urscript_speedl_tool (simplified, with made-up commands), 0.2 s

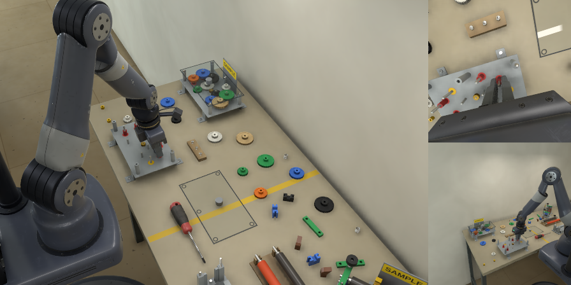R -175 1031 1025, 11 99 5, 45 -1 -89, 12. Base. Camera 1907, 0 70 72, 100 1 0

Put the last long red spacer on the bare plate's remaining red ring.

speedl(in_tool([0.000, 0.000, 0.000, 0.00, 0.00, 0.00]), a=5)
rq_move(205)
set_base([0.000, 0.000, 0.00])
